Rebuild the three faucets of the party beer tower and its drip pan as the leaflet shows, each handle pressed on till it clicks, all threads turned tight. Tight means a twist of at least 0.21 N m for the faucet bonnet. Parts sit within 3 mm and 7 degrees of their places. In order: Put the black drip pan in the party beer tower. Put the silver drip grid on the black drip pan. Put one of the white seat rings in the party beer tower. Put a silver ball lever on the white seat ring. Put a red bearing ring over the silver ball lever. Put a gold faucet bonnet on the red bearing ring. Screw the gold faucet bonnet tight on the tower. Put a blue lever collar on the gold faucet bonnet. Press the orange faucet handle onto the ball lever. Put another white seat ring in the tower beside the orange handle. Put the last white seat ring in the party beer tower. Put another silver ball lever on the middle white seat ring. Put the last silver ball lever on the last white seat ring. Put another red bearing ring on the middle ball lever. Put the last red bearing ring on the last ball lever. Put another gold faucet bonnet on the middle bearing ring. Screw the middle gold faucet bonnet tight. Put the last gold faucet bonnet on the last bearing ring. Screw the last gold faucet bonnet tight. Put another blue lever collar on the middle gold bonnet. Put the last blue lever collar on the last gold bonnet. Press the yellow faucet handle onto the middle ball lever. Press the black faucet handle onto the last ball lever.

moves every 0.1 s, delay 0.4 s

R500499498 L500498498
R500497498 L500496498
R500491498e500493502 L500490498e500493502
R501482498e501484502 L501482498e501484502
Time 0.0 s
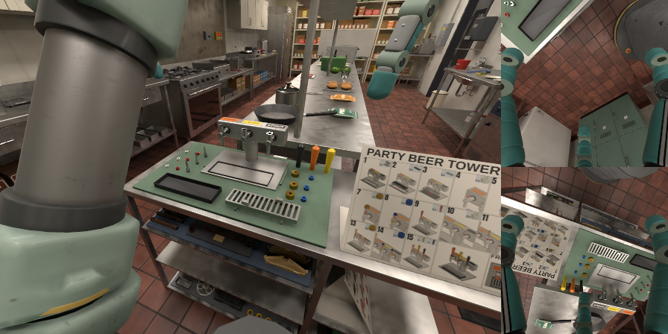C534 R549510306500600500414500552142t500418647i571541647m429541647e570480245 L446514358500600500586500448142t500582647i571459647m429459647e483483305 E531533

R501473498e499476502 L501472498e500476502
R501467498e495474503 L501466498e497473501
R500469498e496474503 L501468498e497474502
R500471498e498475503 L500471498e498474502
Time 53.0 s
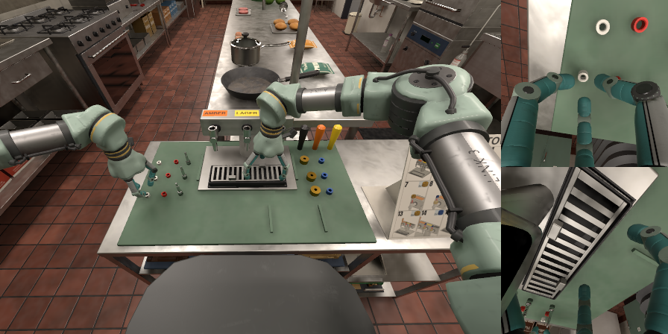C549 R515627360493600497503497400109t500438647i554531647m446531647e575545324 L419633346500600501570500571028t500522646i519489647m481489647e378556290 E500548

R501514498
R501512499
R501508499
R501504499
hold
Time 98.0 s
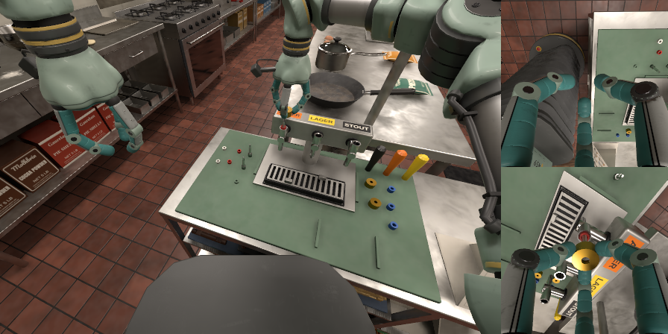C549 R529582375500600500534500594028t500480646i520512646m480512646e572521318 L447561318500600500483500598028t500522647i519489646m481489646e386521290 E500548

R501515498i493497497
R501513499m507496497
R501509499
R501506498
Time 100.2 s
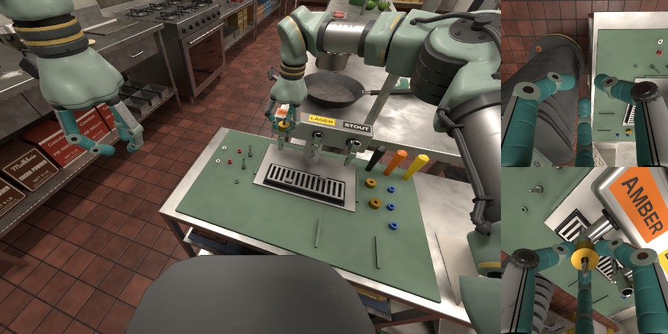C549 R529594375500600501599500487028t500479647i520511646m481511646e575529320 L447561318500600500483500598028t500522647i519489646m481489646e386521290 E500548

R502500497500571500500m510495496
R501499497500571500500
R501499497500571500500t500510496i489496496m512494495
R501500497500570500500
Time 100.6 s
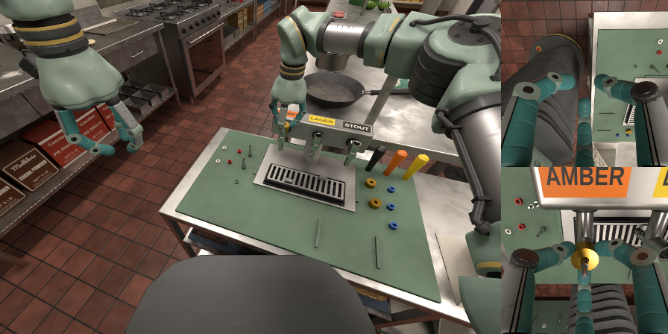C549 R529594375500600500557500418028t500479646i519511646m481511646e575529321 L447561318500600500483500598028t500522647i519489646m481489646e386521290 E500548

R501500497500571500500
R501500497500571500500
R501500497500571501500
R501500498500570501500t500509497i490496496m511495496
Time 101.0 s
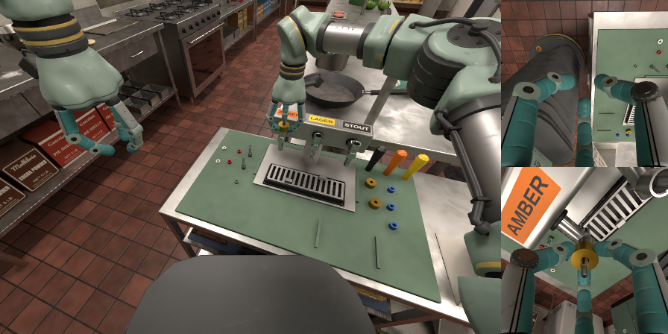C549 R529594375501600500477500403028t500479646i519511646m480511646e575530321 L447561318500600500483500598028t500522647i519489646m481489646e386521290 E500548

R501500498500570501500
R500499498499571500500
R500500498499571500500
R500500498500571500500t500507497i491496496m510494495
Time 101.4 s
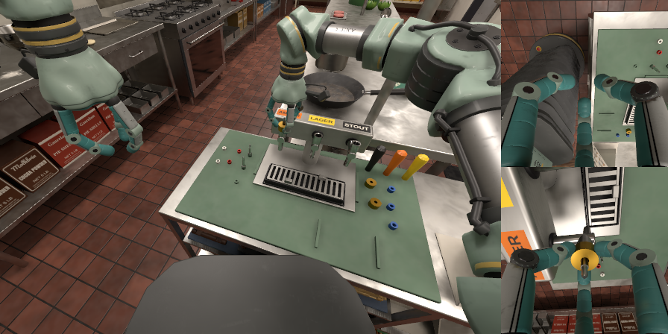C549 R529594375500600500412500452027t500479646i519511646m480511646e575532321 L447561318500600500483500598028t500522647i519489646m481489646e386521290 E500548

R500500498500570500500i492497497m509495496
R501500498500567500500t500506497i493497497m508495496
R501500498500547501500t500506498
R501499499500525500500i492497497
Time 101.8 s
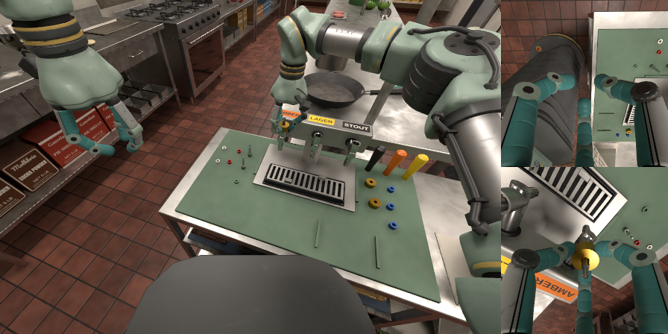C549 R529594375500600499406500533028t500479647i519511646m481512646e575533322 L447561318500600500483500598028t500522647i519489646m481489646e385521290 E500548

Rt500508497i490496496m510494496
R500499499500502500500i489495496
Ri489496496
Rt500505498i493498498m506496498
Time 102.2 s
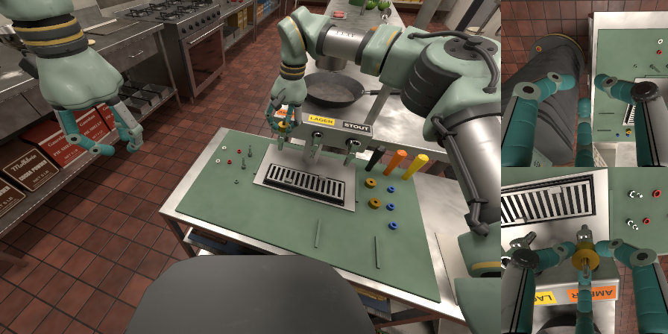C549 R529595375500600500449500586028t500479646i520511646m481512646e576535322 L447561318500600500483500598028t500522647i519489646m481489646e386521290 E500548

R501500498t500504498i495498498m505497498
R501500499500502500500t500501499i498499499m502499499
R501500499500500500500t500499500i501500500m499500500
R501500499500480500500t500498500i502501500m498501500
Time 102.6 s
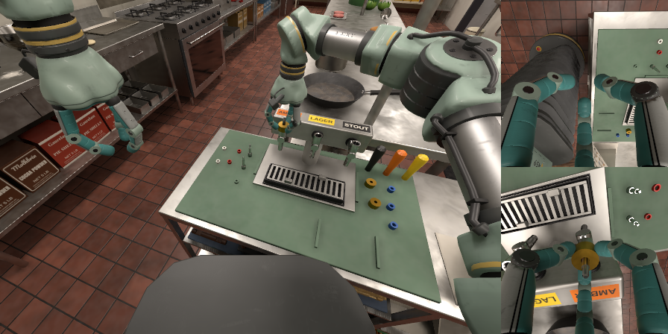C549 R529595375500600499452500588028t500479647i519511646m481512646e576535322 L447561318500600500483500598028t500522647i519489646m481489646e386521290 E500548

R501499498500456500500t500497500i503502500m497502500
R501499498500438500500t500497500m497502500
R501498499500431500500t500497500
R501498499500430501500t500497500m499500500
R501498499500429501500
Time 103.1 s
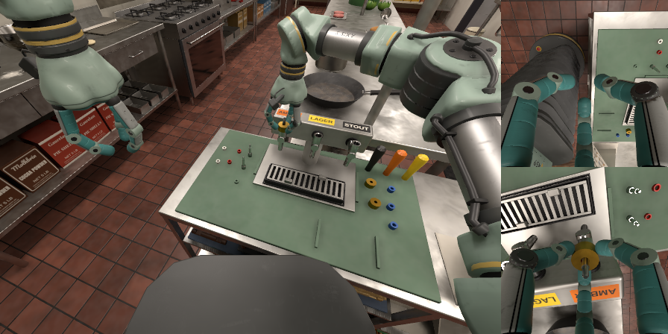C549 R529595375500600499449501586031t500478647i521512646m479512646e576535322 L447561318500600500483500598028t500522647i519489646m481489646e386521290 E500548

R501498498500429500500
R501498499501429500500
R501498498501429500500
R501498498500430500500
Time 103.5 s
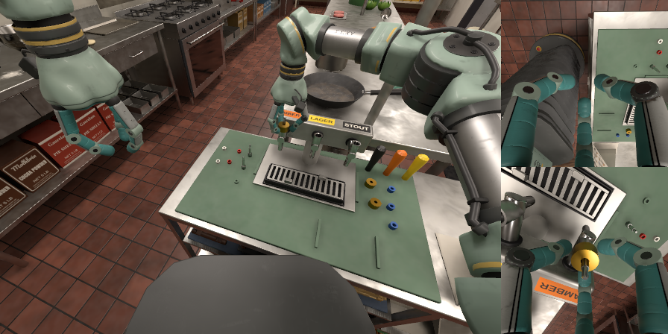C549 R529595375500600499404501527037t500474647i523513646m477514646e575533322 L447561318500600500483500598028t500522647i519489646m481489646e386521290 E500548

R501499498500430500500
R501498499500429500500
R501499499500429500500
R501498499500429500500
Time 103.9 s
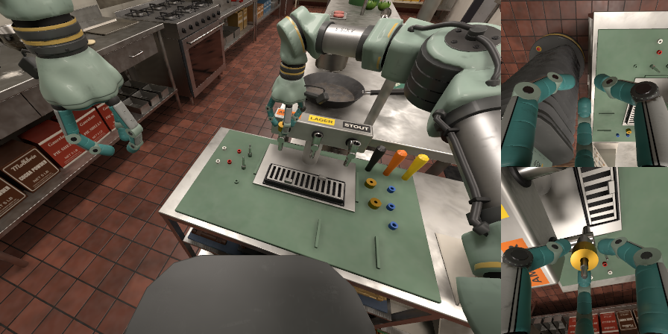C549 R529595375500600500416500446038t500473647i523513646m476513646e575532321 L447561318500600500483500598028t500522647i519489646m481489646e386521290 E500548

R501498498500429500500
R501498499500429500500
R501499498500429500500
R501499498500430500500
